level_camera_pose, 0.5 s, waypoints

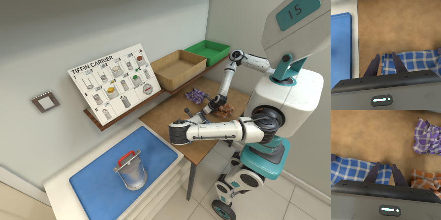R 227 860 850, -38 85 37, 70 0 71, 46. L 68 862 699, -38 85 38, 70 0 71, 46. Base. Camera 900, -3 69 73, 100 5 0
R557715463462585537570500571046 L517715425462585538570500571046 B500500500

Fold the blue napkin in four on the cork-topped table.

R554710453473592527570500571049 L515703415463585538571500571046
